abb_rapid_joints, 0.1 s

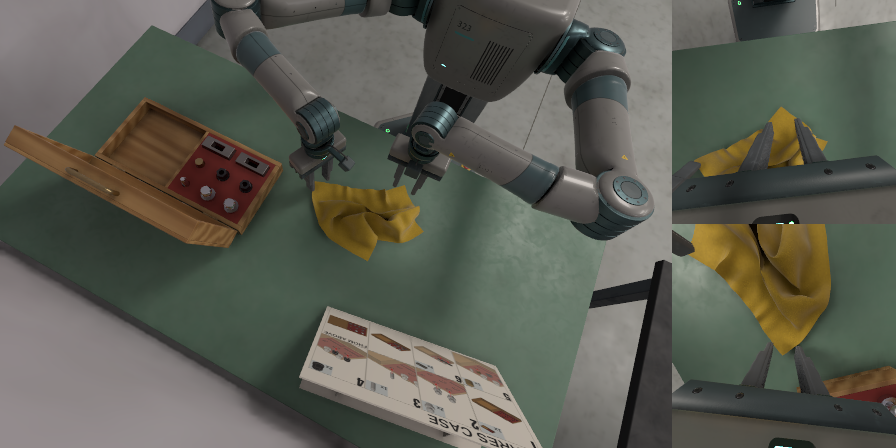R joints 99 44 -94 110 -83 90 0, 569 -225 46, 0 0 -100, 91 -41 0, 40. L joints 100 15 -91 113 100 -89 99, 479 -15 60, 0 1 -100, -2 100 1, 40. Torso joints 557. Base. Camera 940 -22 900, -32 -12 -94, -46 89 4
T_ROB_R: MoveAbsJ [99.0,44.4,-93.6,110.1,-83.3,90.3,-0.4], vmax, fine, tool0;
T_ROB_R: g_MoveTo 40.0;
T_ROB_L: MoveAbsJ [100.3,15.3,-90.8,112.8,99.7,-88.6,98.5], vmax, fine, tool0;
T_ROB_L: g_MoveTo 39.6;
Set_torso [556.8];
Set_base [0.0,0.0,0.0];

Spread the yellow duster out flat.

T_ROB_R: MoveAbsJ [96.8,44.6,-94.4,110.6,-85.6,88.6,-0.1], vmax, fine, tool0;
T_ROB_L: MoveAbsJ [97.4,14.7,-92.8,113.6,96.2,-86.5,100.4], vmax, fine, tool0;
